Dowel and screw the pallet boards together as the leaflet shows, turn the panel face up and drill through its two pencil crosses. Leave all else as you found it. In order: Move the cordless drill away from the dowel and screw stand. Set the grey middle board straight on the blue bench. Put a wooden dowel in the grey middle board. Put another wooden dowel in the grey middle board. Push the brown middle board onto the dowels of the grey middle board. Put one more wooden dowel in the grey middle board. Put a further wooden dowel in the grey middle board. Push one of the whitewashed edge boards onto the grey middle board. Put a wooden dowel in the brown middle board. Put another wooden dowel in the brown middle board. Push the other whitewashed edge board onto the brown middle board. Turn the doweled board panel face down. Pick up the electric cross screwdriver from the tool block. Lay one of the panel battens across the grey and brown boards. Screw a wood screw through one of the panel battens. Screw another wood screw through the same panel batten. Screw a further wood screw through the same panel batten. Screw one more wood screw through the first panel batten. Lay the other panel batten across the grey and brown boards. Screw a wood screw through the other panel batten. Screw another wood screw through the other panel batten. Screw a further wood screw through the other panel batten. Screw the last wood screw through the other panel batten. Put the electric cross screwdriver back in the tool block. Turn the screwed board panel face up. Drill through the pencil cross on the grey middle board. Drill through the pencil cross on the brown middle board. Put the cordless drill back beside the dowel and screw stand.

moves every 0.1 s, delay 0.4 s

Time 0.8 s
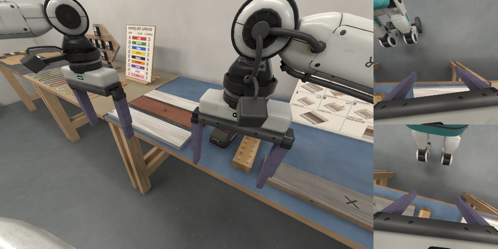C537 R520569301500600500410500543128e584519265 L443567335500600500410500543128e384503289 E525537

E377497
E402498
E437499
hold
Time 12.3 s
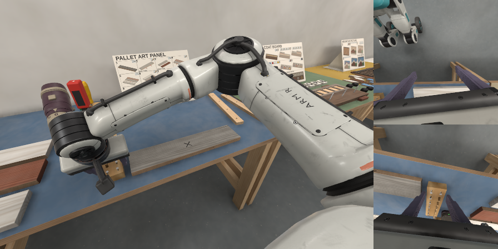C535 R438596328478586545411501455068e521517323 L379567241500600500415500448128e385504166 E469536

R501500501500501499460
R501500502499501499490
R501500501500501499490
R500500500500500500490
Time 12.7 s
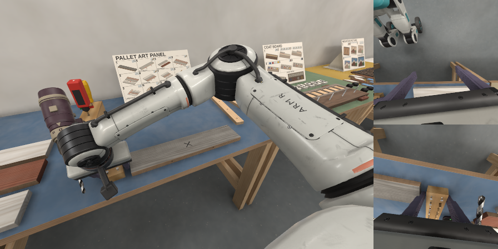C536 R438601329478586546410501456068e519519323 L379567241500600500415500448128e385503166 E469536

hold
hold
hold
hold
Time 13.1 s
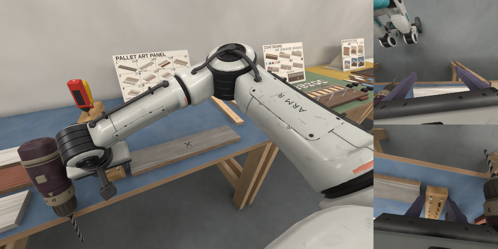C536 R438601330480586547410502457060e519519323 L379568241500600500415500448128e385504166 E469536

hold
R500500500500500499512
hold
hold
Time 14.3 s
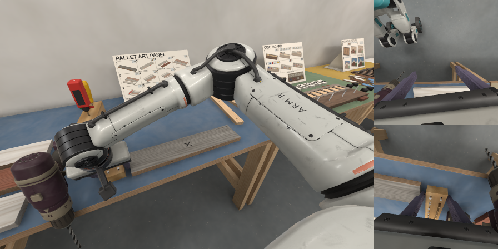C536 R438601330480586547410503457072e519519323 L379568241500600500415500448128e385504166 E469536

R501489501
R501489500
R501488500
R502486501
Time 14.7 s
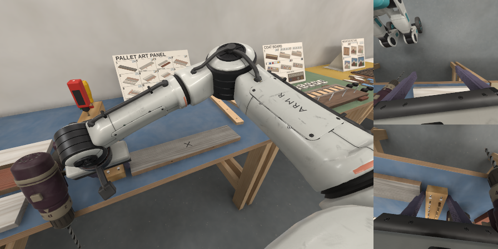C536 R438600330480586546410503457072e519519323 L379568241500600500415500448128e385504166 E469536

R503484502
R507483502
R514482503e516487502
R521481505e522486503
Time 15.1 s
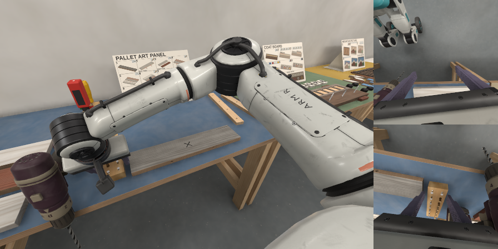C536 R439595330480586546410503457072e521516323 L379568241500600500415500448128e385504166 E469536

R527482507e529488505
R532483508500500500540e535490506
R537484508500500500540e540491505
R542485508500500500540
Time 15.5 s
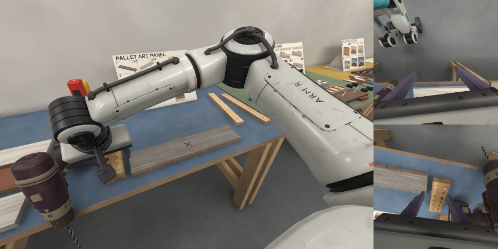C536 R442588331480586547410502457072e525512323 L379568241500600500415500448128e385504166 E469536

R546487508499500499540
R548488508499501499539
R548488508
R548488508e552502493
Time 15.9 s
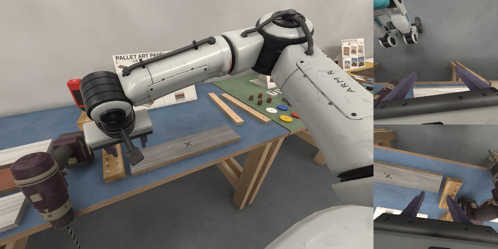C536 R456580334479586547410502456072e541507325 L379567241500600500415500448128e385504166 E469536

R549488509e553505489
R538491507e540507490
R517496503500500499500
R503499501
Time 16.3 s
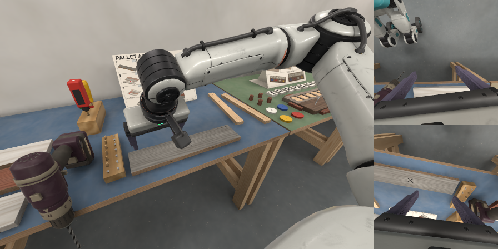C536 R477574337479586546410501456112e564508326 L379567241500600500415500448128e385504166 E469536

hold
hold
hold
hold
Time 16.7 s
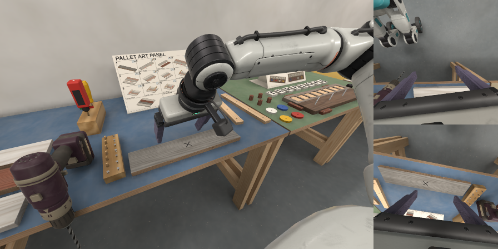C536 R492570340479586546410501456119e580510322 L379567241500600500415500448128e385504166 E469536

R500499500 L500499500
R500495500e500494500 L500494500e500494500
R500488500e500487500 L500488500e500487500
R500482500e500482500 L500482500e500482500
R500478500e500480500 L500478500e500480500
R500475500e500478499 L500475500e501478500
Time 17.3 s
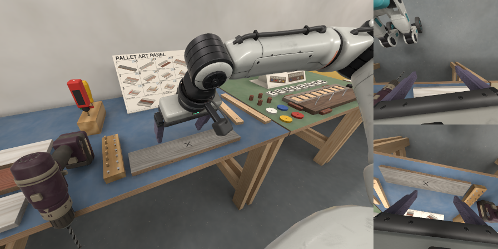C536 R493570340480586546410502456119e580510322 L379567241500600500415500448128e385503166 E469536

R500477499e500479500 L500477500e501479500
R500479499e500480500 L500478500e500479500
R500480500e500480500 L500479500e500479500
R500480500e500480500 L500480500e500479500
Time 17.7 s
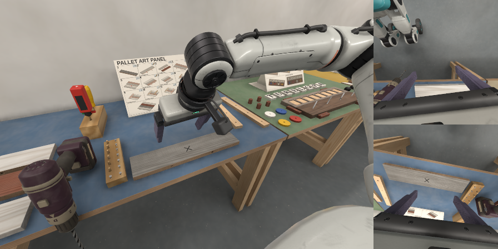C536 R493569340480586546410502457119e580510322 L379567241500600500415500448128e385503166 E469536

R500480500e500479500 L500480500e500480500
R500480500e500479500 L500480500e500480500
R500480500e500480500 L500481500e500480500
R500481500e500481500 L500481500e500480500
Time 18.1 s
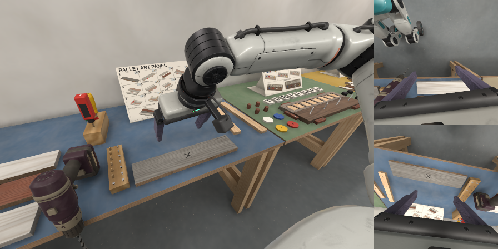C536 R493568340480586546410502456119e580509322 L379565241500600500415500448128e385503166 E469536

R500481500e500481500 L500481500e500480500
R500481500e500480500 L500481500e500481500
R500480500e500480500 L500480500e500481500
R500481500e500481500 L500481500e500481500
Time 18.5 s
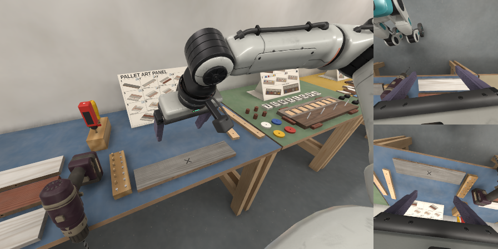C536 R493568340480586546410502456119e580509322 L379566241500600500415500448128e385503166 E469536

R500485500e499482501 L500485500e499482500
R500491500e499486501 L500490500e498486500
R500496500
L500500500
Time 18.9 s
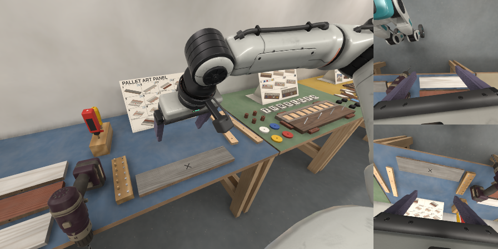C536 R493568340480586546410502456119e580509322 L379566241500600500415500448128e385503166 E469536

hold
hold
hold
hold
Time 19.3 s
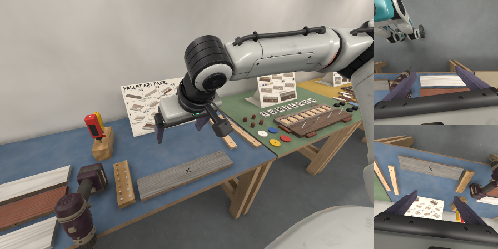C535 R493571340480586546410502456119e580510322 L379568241500600500415500448128e385504166 E469536

hold
L499499499500501500500
L498499498501503500500
L496499496502504500500e501504493
L496499495502505500500e503502492
L496499495502507500500e502504491
L495499495503509500500e502506489
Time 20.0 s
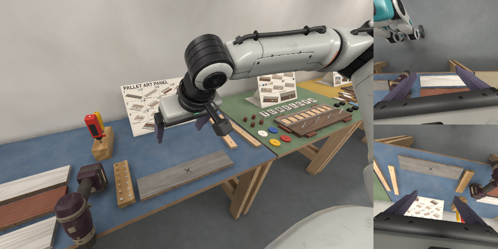C536 R493570340480586546410502456119e580510322 L379567241500600500414500449128e385504166 E469536

L494499494503510500500e502508488
L495500493503511501500e501511488
L495500494504512501500e502510488
L496501495504514501500e501513488
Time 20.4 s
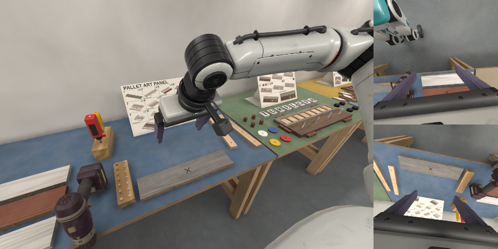C536 R493570340480586546410502456119e580510322 L377567239500600503410502456128e385506162 E469536

L496502496505516501500e501515489
L497502497505518501500e501515489
L499502499505519501500e499518491
L500504501506521502500e499519492
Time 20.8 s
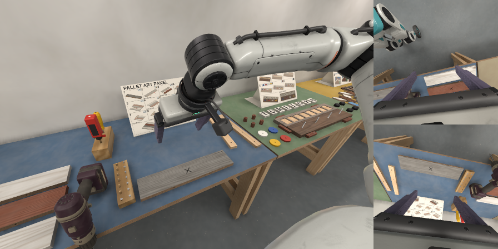C536 R493570340480586546410502456119e580510322 L375567236501600508405503470128e386510157 E469536

L501505504506523503500e498519495
L503503507506524503500e496519499
L504503509506526504500e495520501
L505503511507527505500e494522503
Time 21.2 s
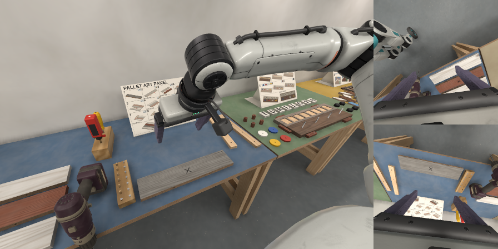C536 R493570340480586546410502456119e580510322 L373568235503599517400503500128e386518152 E469536

L507502514507529506500e493520506
L509500517507530507500e491517509
L510499518507530508500e492514512
L510497520507531510500e492513514
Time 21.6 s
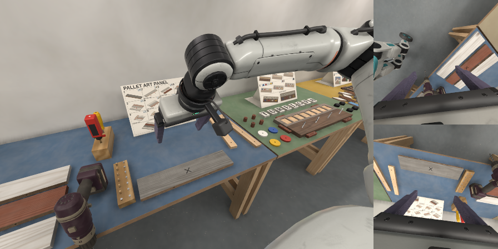C536 R493570340480586546410502456119e580510322 L374569238506597525407497537128e385527151 E469536

L510496520506532511500e491511517
Re500498500 L511494521506531512500e491506518
Re500500499 L511493521505531513500e492501517
L512491520505532514500e492500520
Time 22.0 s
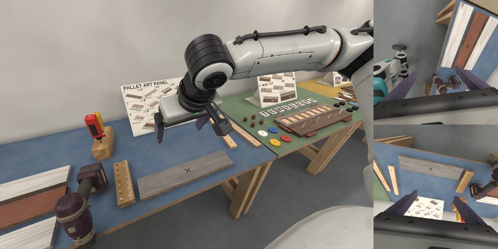C536 R493570340480586546410502456119e580510322 L378569245509594532434482573128e381535155 E469536

Re500501500 L511489519504532515500e493497519
L510489518503529515500e495493519
L509488516503528515500e496491515
L509489514503527515500e497489515
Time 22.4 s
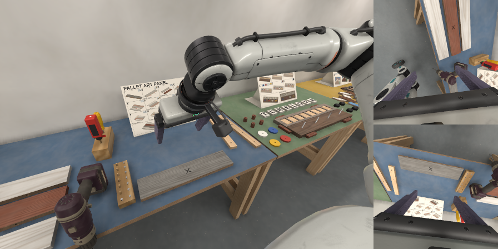C536 R493570340480586546410502457119e580510322 L383568254509593535479467592128e378538163 E469536

L507488513502524515500e497489515
L506488512501523515500e498486514
L505489510500521515500e499485512
L504489508500519514500e500486510
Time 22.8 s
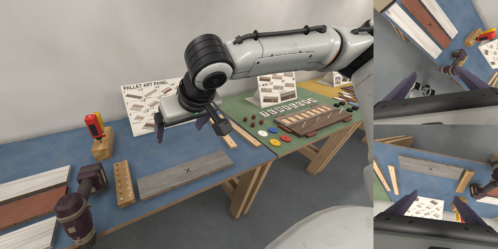C536 R493570340480586546410502457119e580510322 L387563262504593537531464588128e375535171 E469536

L503490506499517513500e500488509
L503491505499515511500e500490508
L502492505499513510500e501489506
L501493504499511509500e501490504
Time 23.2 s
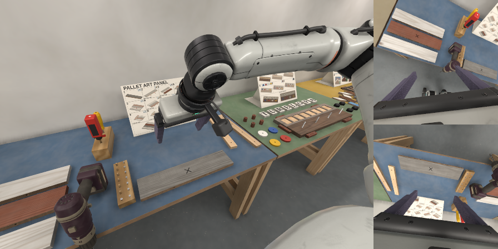C536 R493570340480586546410502457119e580510322 L390558267496592538567474570128e373529177 E469536

L500493502499509508500e501492503
L500495502499507506500e501493503
L500496501499505504500e501494502
L500498501499503503500e501495502
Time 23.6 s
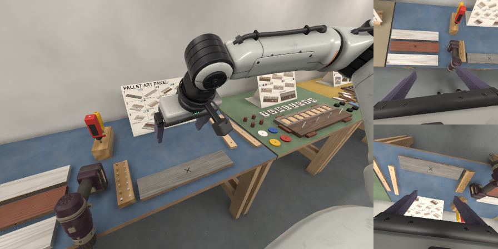C536 R493570340480586546410502457119e580510322 L391554269489592538584488553128e374524181 E469536

hold
hold
hold
B499500494
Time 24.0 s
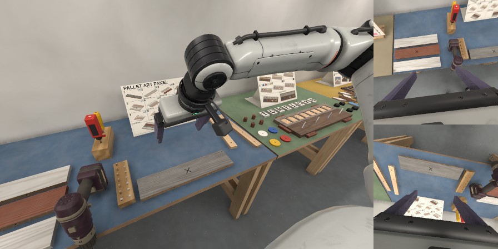C536 R493570340480586546410502456119e580510322 L392551270484591539591499541128e374521182 E469536

B498500479
L501499500 B497500462
L502499501 B496500450
R501500501 B495500449
